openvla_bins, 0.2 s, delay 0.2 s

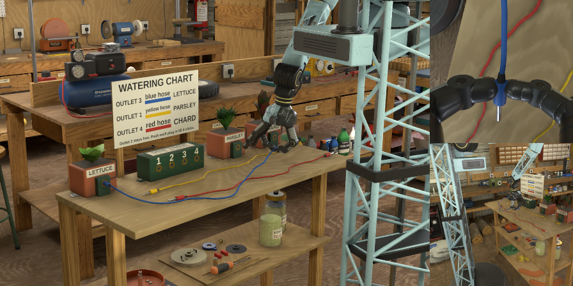R 217 27 2286, -13 93 33, -87 -26 41, 6, tips 0 -16 157, 30 103 173, 0 13 159, -30 97 175. Base. Camera 735, 0 -96 -27

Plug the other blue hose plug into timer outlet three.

109 126 123 129 100 127 0 128 128 128 128 126 129 128 128 128 128 127 128 128 128 128
